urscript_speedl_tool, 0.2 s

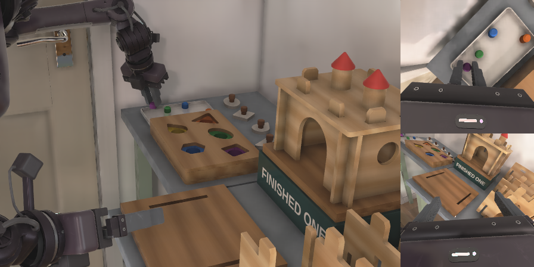R -98 442 644, 62 30 73, 77 -43 -48, 110. L -118 585 1417, 19 92 34, 87 0 -48, 17. Base. Camera 629, 1 43 90, 100 -1 0

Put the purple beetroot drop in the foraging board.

speedl(in_tool([0.000, 0.000, 0.000, 0.00, 0.00, 0.00]), a=5) # right
rq_move(0) # right
speedl(in_tool([-0.012, 0.133, -0.123, -0.07, 0.01, 0.14]), a=5) # left
rq_move(219) # left
set_base([0.000, 0.000, 0.00])
